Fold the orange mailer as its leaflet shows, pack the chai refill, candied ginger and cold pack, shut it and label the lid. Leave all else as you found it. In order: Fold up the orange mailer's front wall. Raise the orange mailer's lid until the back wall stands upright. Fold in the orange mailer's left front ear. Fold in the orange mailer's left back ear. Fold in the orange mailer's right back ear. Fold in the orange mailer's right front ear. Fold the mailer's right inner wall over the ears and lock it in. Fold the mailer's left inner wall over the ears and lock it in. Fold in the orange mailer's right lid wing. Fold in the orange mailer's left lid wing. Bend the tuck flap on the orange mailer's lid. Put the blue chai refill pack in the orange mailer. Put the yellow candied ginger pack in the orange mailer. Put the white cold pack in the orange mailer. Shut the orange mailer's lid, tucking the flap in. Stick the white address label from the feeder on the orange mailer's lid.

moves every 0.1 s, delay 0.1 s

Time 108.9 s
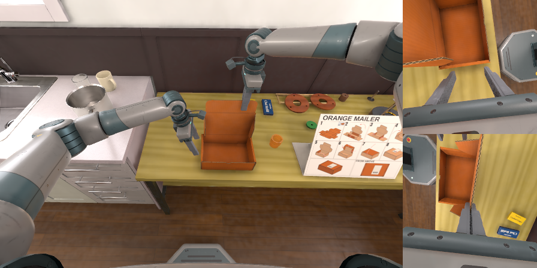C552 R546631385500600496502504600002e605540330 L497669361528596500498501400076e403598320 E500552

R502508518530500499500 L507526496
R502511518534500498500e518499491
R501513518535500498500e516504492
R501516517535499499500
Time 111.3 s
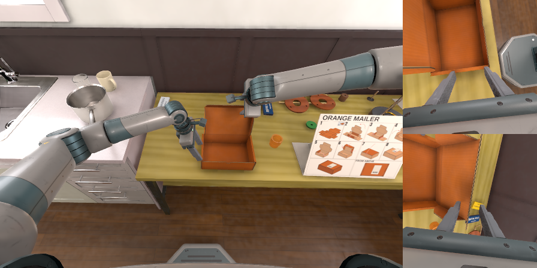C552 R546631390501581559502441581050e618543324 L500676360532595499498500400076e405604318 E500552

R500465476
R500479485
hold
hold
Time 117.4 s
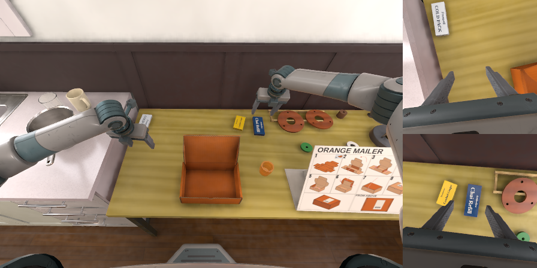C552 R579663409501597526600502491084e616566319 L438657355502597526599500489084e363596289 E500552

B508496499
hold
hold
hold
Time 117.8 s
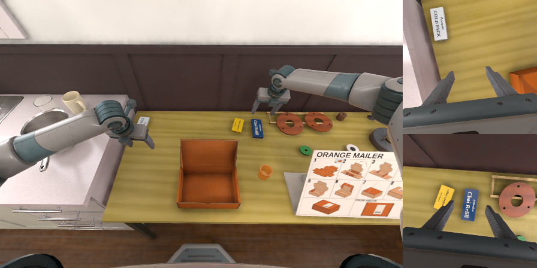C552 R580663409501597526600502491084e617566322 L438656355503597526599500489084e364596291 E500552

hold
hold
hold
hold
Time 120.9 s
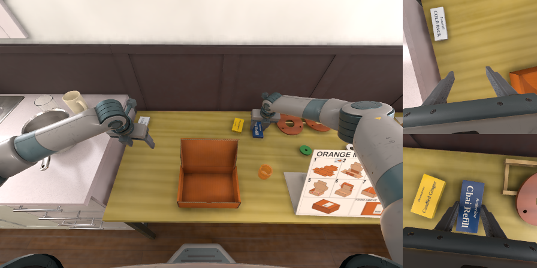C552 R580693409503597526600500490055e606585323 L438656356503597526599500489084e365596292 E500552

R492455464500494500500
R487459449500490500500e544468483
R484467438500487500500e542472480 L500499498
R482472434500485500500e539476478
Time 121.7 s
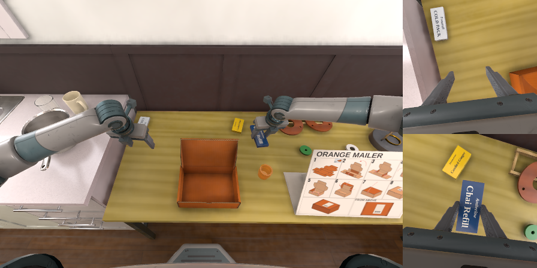C552 R572674379497596526599500514055e631569311 L438657356503597526599500489084e365596292 E500552

R485483428499471500500
R485484427499468500500e525487476
R484486427499464500500e522487478
R483487426499462500500e518488481
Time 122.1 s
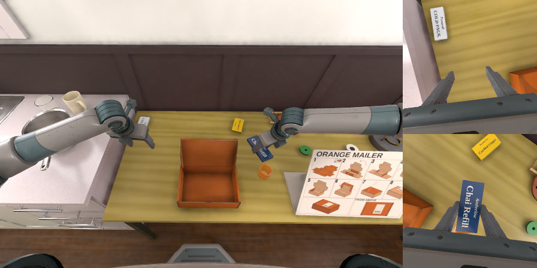C552 R568669359490597524592500539055e640565303 L438657356503597526599500489084e365596292 E500552

R480488428499460500500e514490485
R476489430499459500500e509492491
R470490433499458501500e500493501
R464490437499458501500e491494512
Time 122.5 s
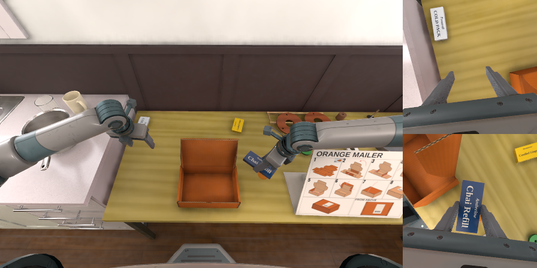C552 R561665334481597517564499577055e646562297 L438657356503597526599500489084e365596292 E500552

R454492446500461501500
R445495456500465500500
R437500470500472500500
R432505482499478500500
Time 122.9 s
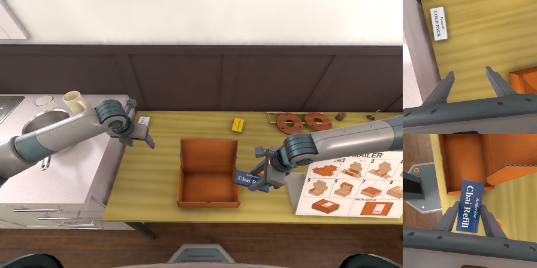C552 R550663318475597508529500596055e641561303 L438657356503597526599500489084e365596292 E500552

R430509494499486500500e432517553
R430511502500491500500e429517548
R430512508500495500500e429519541
R434512509500497501500e434519532
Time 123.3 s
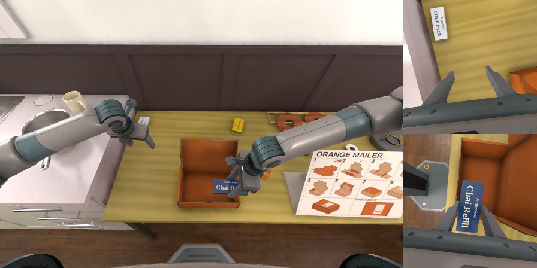C552 R526665312475597501504500600055e620567320 L438657356503597526599500489084e365596292 E500552

R453509507e453512521
R474504504e475507510
Re492502503
hold
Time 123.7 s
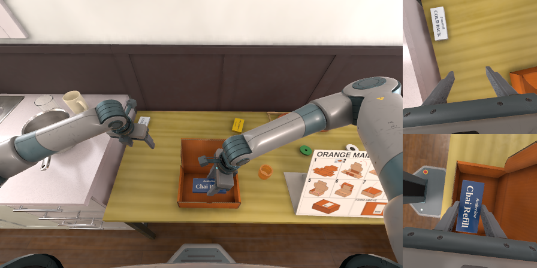C552 R509669315475597500502501600055e603571328 L438657356503597526599500489084e366596292 E500552

hold
hold
hold
hold
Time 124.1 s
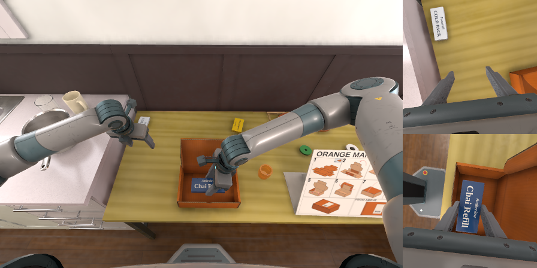C552 R508669315474597500502501600055e603572329 L438657356503597526599500489084e365596292 E500552

R502500499
hold
hold
hold
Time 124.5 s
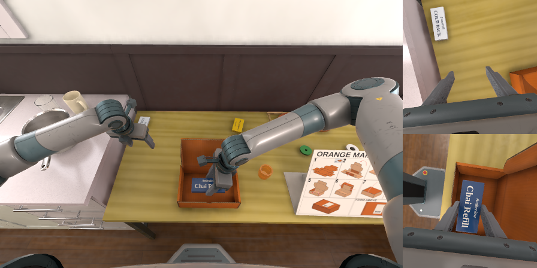C552 R508669315474597500502500600055e603572328 L438657356503597526599500489084e365596292 E500552

hold
R495520503
R490541506
R489559506
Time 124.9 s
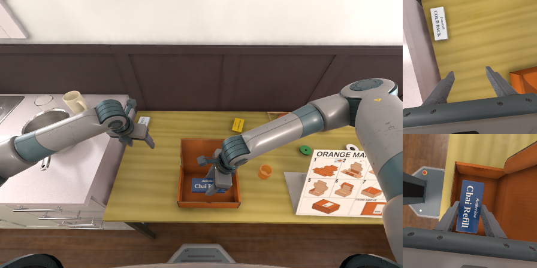C552 R508672316474597500502500600055e603572329 L438657356503597526599500489084e365596292 E500552

R493562505e483539494
R497549502
R500532500501500500500
R501515499
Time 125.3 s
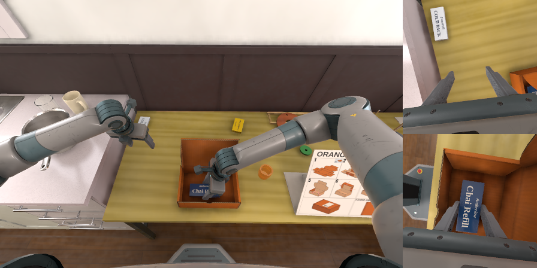C552 R505690318474597500502501600055e597585327 L438657356503597526599500489084e365596292 E500552

R500505499501500500518
hold
hold
hold
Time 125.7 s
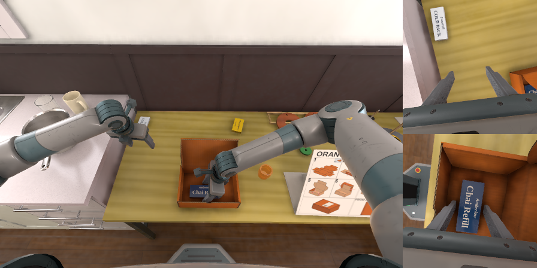C552 R505693318474597500502500600073e596588326 L438657356503597526599500489084e365596292 E500552

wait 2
R501478499
R502456498
R505438495
R512436490500499500500e518457506
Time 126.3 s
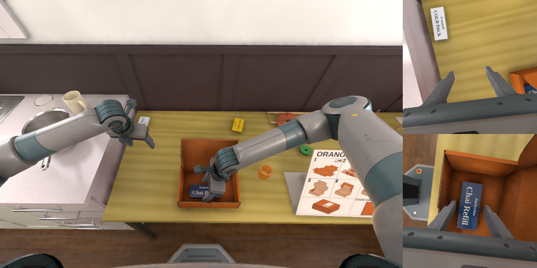C552 R505688318474597501502500600073e598585327 L438657356503597526599500489084e365596292 E500552

R526447481500497500500e528461499
R539460475500494500500 L500499500
R552474472499493500500 L497503510
R560483474 L493506521
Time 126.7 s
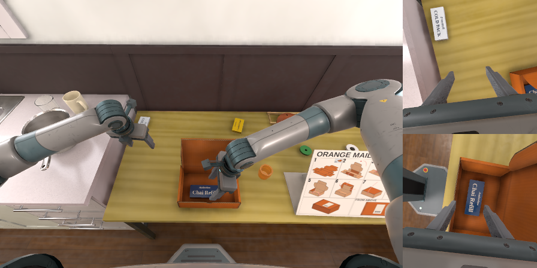C552 R512670313474597500499499600073e606572327 L438657356503597526599500489084e365596292 E500552

R565491483499501500500 L490509531
R566496495500508500500 L488511534
R564502512500518500500e559488454 L488511535
R559507528500527500500e550492456 L487512534
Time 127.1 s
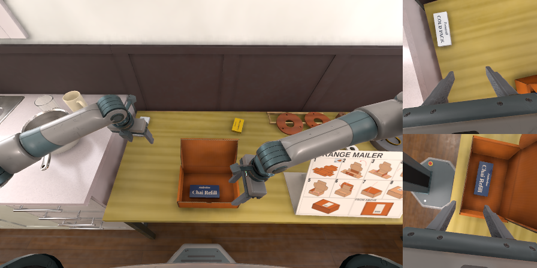C552 R534665308474597500500500600073e626566316 L434660366503597526599500489084e366597294 E500552

R552511542499534500500e537495464 L487511534
R545513552499537499500 L486511535
R538513559500539499500 L486511535
R533511563500540499500 L486512536
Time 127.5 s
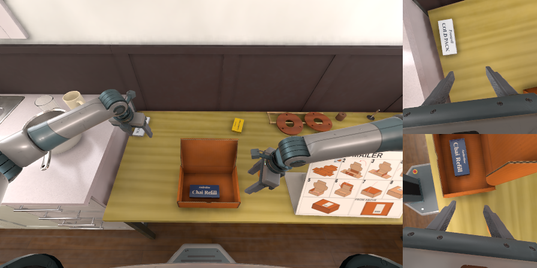C552 R549668319475597507531501595073e640564303 L431664376503597525599500489084e369597297 E500552

R528509566501540500500 L487512535
R524506568501539500500e492507507 L487511535
R519504569501538500500e485506515 L487511534
R514502570501537499500e479504522 L487511534
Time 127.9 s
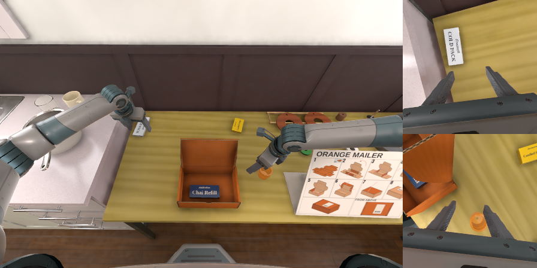C552 R560672343482597518573501569073e641567301 L426668389503597525599500489084e374598301 E500552

R509502570501536499500 L486511534
R505501570501535499500 L486511535
R501502570501533500500 L486511535
R497502569501531500500e459510532 L487511535500501500503
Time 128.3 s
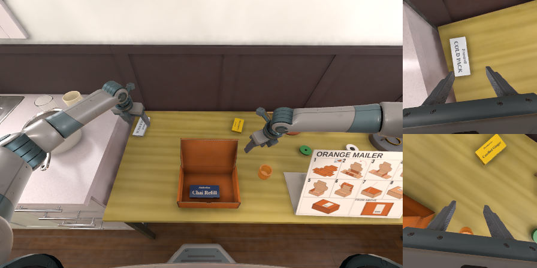C552 R563673366491597524594500534073e634569308 L421672400503597525599500489084e380598306 E500552

R493503569501529500500e453510534 L487511534
R489503568501528500500e447511535 L488509533
R486504567501527500500e442513534 L491507523
R484504566501526499508
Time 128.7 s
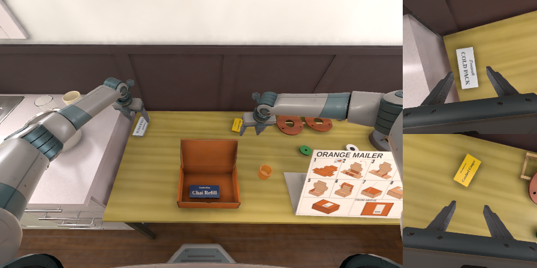C552 R561675386498597525600500505073e620572318 L418676410503597525599499488087e389597313 E500552

R483505565501525499500
R482505561501523499500
R486504543501517500500
R491501524
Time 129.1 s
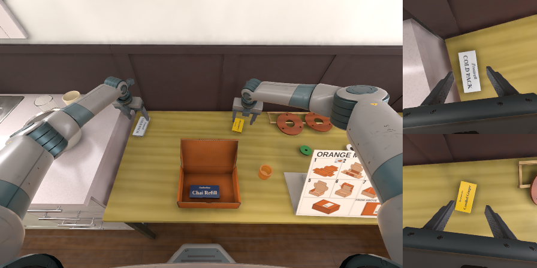C552 R556677410507597524596500474081e600577328 L417677413503597525599500488087e392596315 E500552

hold
hold
hold
hold
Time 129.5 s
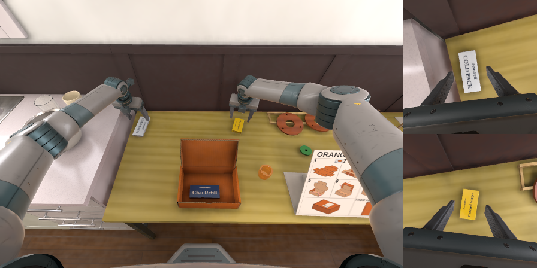C552 R554677414508597524595500468081e592579330 L417677413503597525599500488087e392596315 E500552

hold
L500499499
hold
hold
R500515498 L499514498
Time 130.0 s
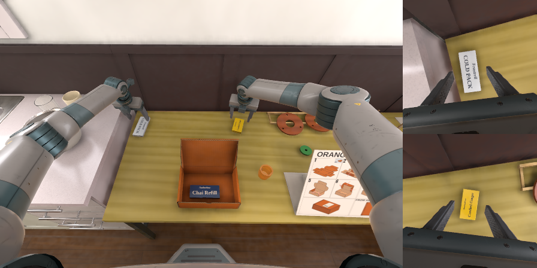C552 R554677414508597524595500469081e592579330 L417677413503597525599500488087e392596315 E500552

R500530499 L498530498500500500495
R499540499 L498540497
R500537501500500499497e471524498 L499537498500499500494
R500529500 L499528498
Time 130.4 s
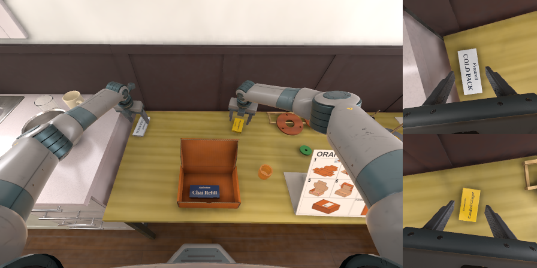C552 R554685414508597524595500469081e588584330 L416684413503597525599500488082e395599315 E500552

R501520499 L500520498
R500511498 L500510498
R500504498500500501472 L501504498500500501475
hold
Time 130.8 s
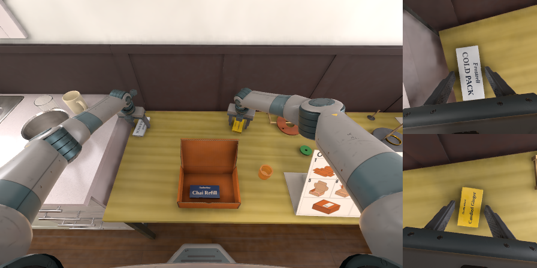C552 R554693414508597524595499469078e583588329 L416693413503597525599500489080e399602315 E500552

hold
R501499498501500500500 L501499499501500500500
R501499498501500500496
hold
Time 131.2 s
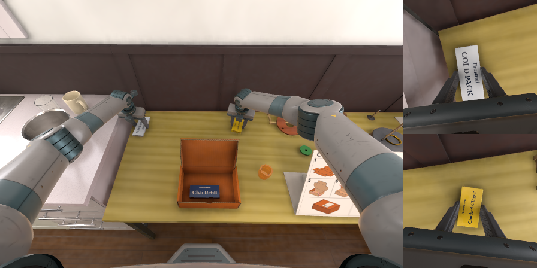C552 R554693414508597524595500469053e583589329 L416693413503597525599500489058e399603316 E500552

R501499499500500500500
hold
hold
hold
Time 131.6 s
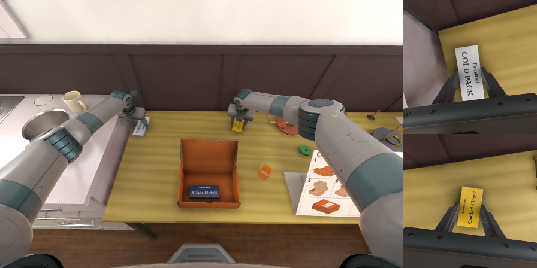C552 R554693414508597524595500469053e583589329 L416693413503597525599500489058e399603315 E500552

R501481490500498500500 L505482492500501500500e488493498
R503465479500495500500 L509467484500503500500
R508458462500488500500 L514462472500508500500
R512463445500481500500e569469485 L516468460500512500500
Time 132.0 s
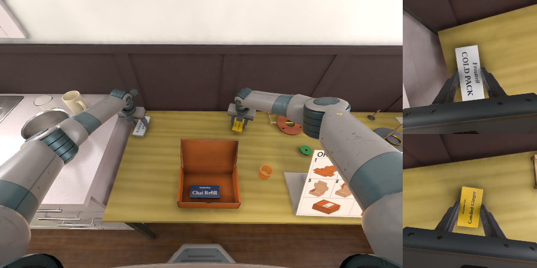C552 R554690412508597525596500470053e588586328 L417690411503597526599500488058e395601313 E500552

R514472434500476500500e570473478 L518478453500515500500
R513477429499473501500e566476474 L518484451500516500500
R512481428499471501500e560480471 L519487452499517499500
R510482428498470500500e554481470 L518488452499517499500
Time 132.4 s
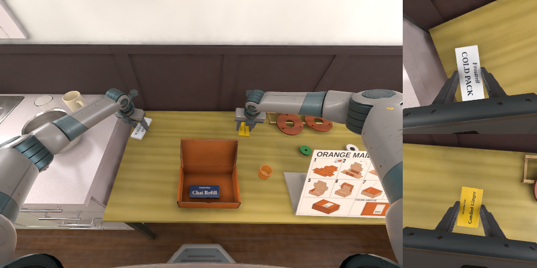C552 R558679394502596527600500493053e611576323 L422681399506596526597501474058e382600306 E500552

R508482427499468500500e549483469 L518488451499517500500
R506482426499466500500e545482469 L518488451500516500500
R504483425499464500500e541483469 L518488451500516500500
R502483425499462500500e536484470 L518487451499516500500
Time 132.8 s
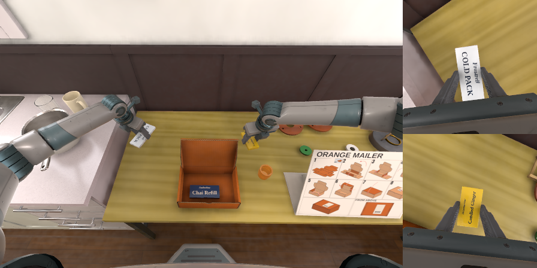C552 R560674371493596526596500527053e629570313 L428678384511597524590501457058e373599298 E500552

R498485424499461500500e531483473 L518487451499517500500
R495485425499459500500 L518488451499517500500
R490485425499459500500 L518488451499517499500
R485485426499459500500 L517488452500516499500
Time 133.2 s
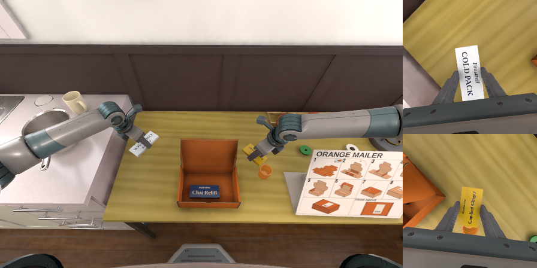C552 R560669348484597520576499565053e640564303 L434674369515597521581501441058e366597292 E500552

R477486427499460500500 L517488452500516499500
R470488431499461500500e495494507 L517488452500516500500
R459490440500464500500e481499522 L517488451499516500500
R449494450500469500500e466504536 L518488452499516500500
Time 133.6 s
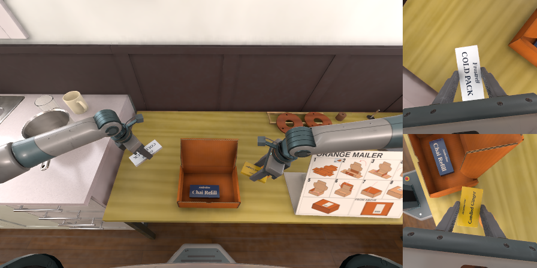C552 R554665325477597511541500591053e643562300 L439670353519596518569501427058e361596287 E500552

R440499464499475500500 L518488452499516500500
R434503478499481500500 L517488452500516500500
R430507491499487501500 L517488451500517500500
R429510500500492501500 L516489453499516500500
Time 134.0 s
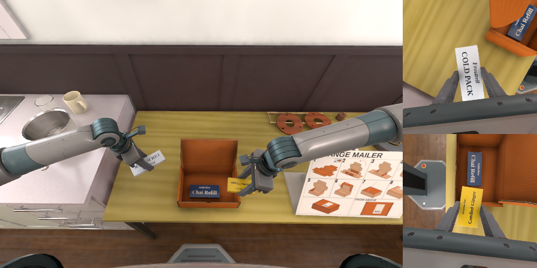C552 R536664312475597503510500599053e630565313 L445667338521597515555501416058e358594284 E500552

R429511506500495501500e429520539 L512491466499511500500
R433512510e432517533
R452508508501498500500
R473504505 L501499498500501499500
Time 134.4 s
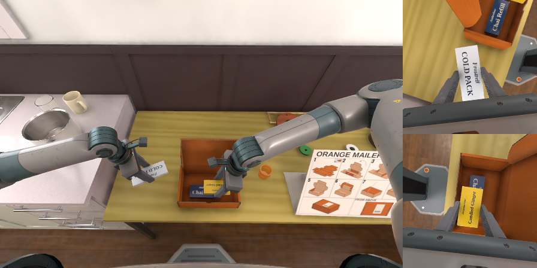C552 R513668313475597500502501600053e608571327 L449664326523597511542500409058e357594283 E500552

hold
L502498498
R502499498500500501500 L502498498
hold
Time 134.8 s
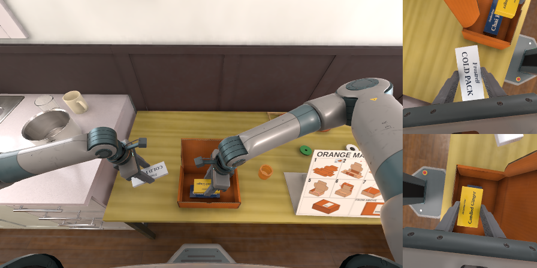C552 R507669315475597500501500600053e601573329 L449664326524597511541500409058e357594282 E500552

hold
hold
hold
R502499500 L501499499
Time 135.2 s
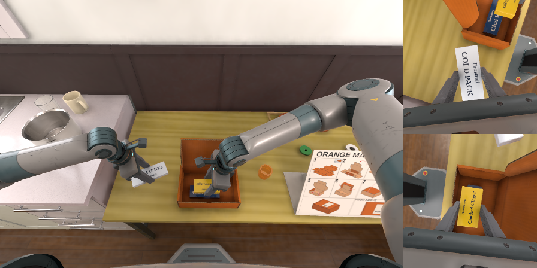C552 R507669315474597500501500600053e601573329 L449664326524597511541500409058e357594282 E500552

L502499499
hold
hold
hold
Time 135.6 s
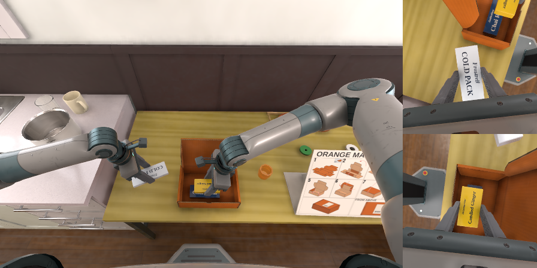C552 R507669315474597500501500600053e602573329 L450664326524597511541500409058e357594282 E500552

R502518504
R503536508
R503550508
R502550505
R501539502
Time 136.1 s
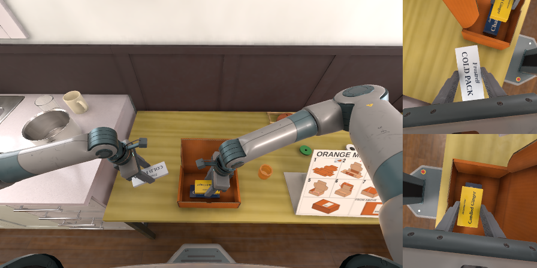C552 R507678317474597500501501600053e601578328 L450664326524597511541500409058e357594282 E500552

R501525500
R501512499
R501505499500500500517
hold
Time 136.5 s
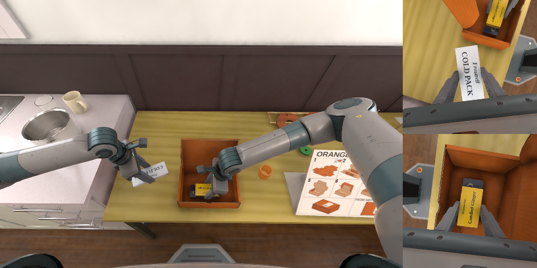C552 R508688318474597500502500600053e600585326 L450664326524597511541500409058e357594282 E500552

R501496499e498495503 L503499497500502500500
R501476498e502482506 L519497488500511500500
R504454496e508467508 L537495477500522500500
R513442491500500499500 L552494470500528501500
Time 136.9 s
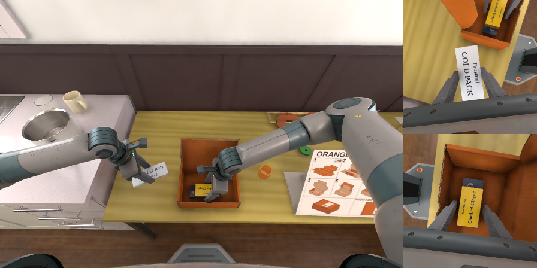C552 R508687318474597500501500600070e600584326 L451664325524597510539500408058e358594283 E500552

R525443485500500497500 L559494468500529501500
R544456482500500493500 L562494472500523500500
R558466482500500490500 L563495477500517500500
R567471487500500488500 L564498484500510499500e556522537
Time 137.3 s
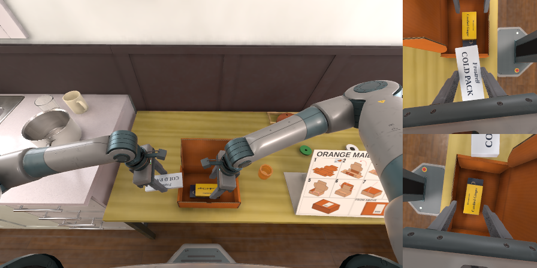C552 R514670314477597500502500600070e607571327 L468663316525597502509500400058e369601293 E500552

R568469494499500488500 L565501491500506500500
R562463507499500490500e538449483 L565506497
R553456519499500492500 L564510502
R541451532 L563514506500501499500
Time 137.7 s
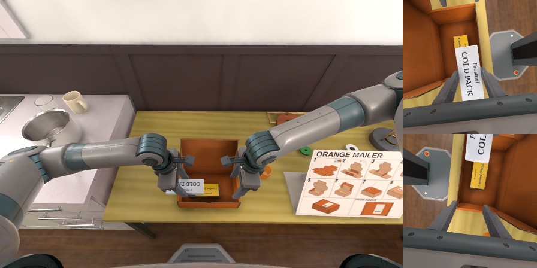C552 R532661312488599501502500600070e619559322 L486663312525597500500500400058e388608305 E500552

R529451537500500496500 L558516509500501499500
R517463530 L541513507
L522507504
hold
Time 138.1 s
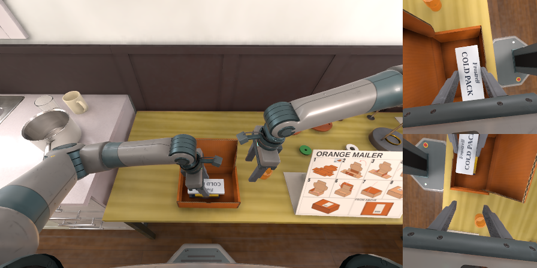C552 R546645323493600500502500600070e627543316 L507668314525597499499499400058e406614311 E500552

hold
hold
L499499498501500500500
hold
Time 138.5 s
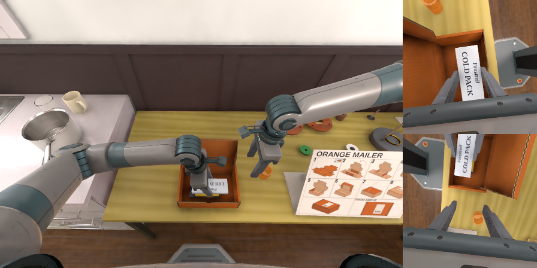C552 R547643324494600500502500600070e628541316 L509669315526597499499500400058e408615311 E500552

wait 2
R499499499
hold
R498498499 L498498499
hold
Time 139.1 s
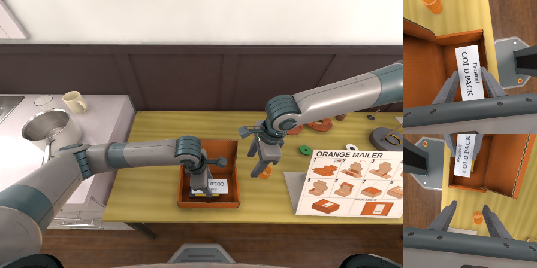C552 R547643324494600500502500600070e627541316 L509669315526597500499500400058e408615311 E500552

R498499499
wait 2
R499499499
hold
R500490508 L498507502
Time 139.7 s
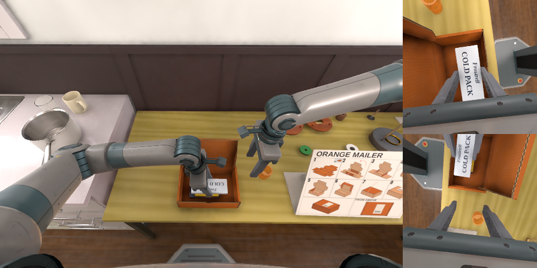C552 R546643324494600500502500600070e627541316 L509669315526597500499500400058e408615311 E500552

R502475524 L495522507
R502459540 L494534509500499500500
R498450549500500499500e492466501 L494539508
R490448553e483467507 L496533504
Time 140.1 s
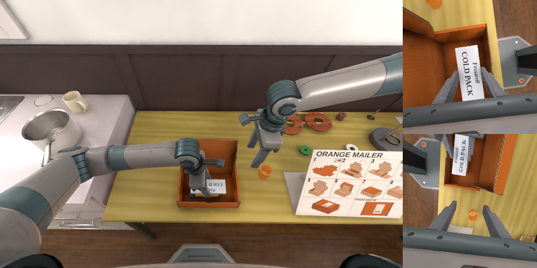C552 R547635332494600500502500600070e627537315 L508676317526597500499500400058e407616309 E500552

R482452555500500498500e472472515 L498524501
R471461555e459479523 L499513500
R460474554500500498500 L499506500
R449490549501500498500 L500501499500500500517
